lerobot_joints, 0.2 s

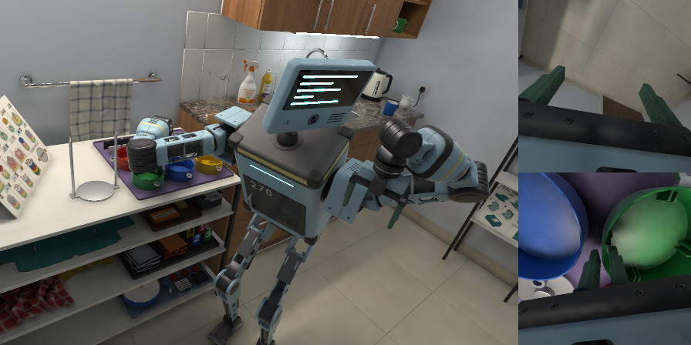R joints 114 17 102 134 -79 -86 -67, 123 -548 47, 0 0 -100, 99 10 0, 14. L joints 31 123 40 112 -40 109 -137, 305 342 425, 0 0 -100, 0 100 0, 110. Torso joints 384. Base. Camera 1134 427 921, -78 -38 -50, -53 82 20
{"right_j1.pos": 113.7, "right_j2.pos": 16.5, "right_j3.pos": 101.6, "right_j4.pos": 133.9, "right_j5.pos": -79.3, "right_j6.pos": -86.0, "right_j7.pos": -67.1, "right_grip.pos": 13, "left_j1.pos": 30.8, "left_j2.pos": 123.1, "left_j3.pos": 40.3, "left_j4.pos": 112.3, "left_j5.pos": -40.4, "left_j6.pos": 108.7, "left_j7.pos": -137.2, "left_grip.pos": 100, "t1.pos": 384.1, "forward.pos": 0.0, "left.pos": 0.0, "turn_left.pos": 0.0}

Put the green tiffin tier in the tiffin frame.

{"right_j1.pos": 113.8, "right_j2.pos": 16.3, "right_j3.pos": 101.5, "right_j4.pos": 134.3, "right_j5.pos": -79.0, "right_j6.pos": -85.9, "right_j7.pos": -66.8, "right_grip.pos": 0, "left_j1.pos": 30.7, "left_j2.pos": 123.1, "left_j3.pos": 40.3, "left_j4.pos": 112.3, "left_j5.pos": -40.4, "left_j6.pos": 108.7, "left_j7.pos": -137.2, "left_grip.pos": 100, "t1.pos": 384.1, "forward.pos": 0.2, "left.pos": 0.1, "turn_left.pos": 0.0}
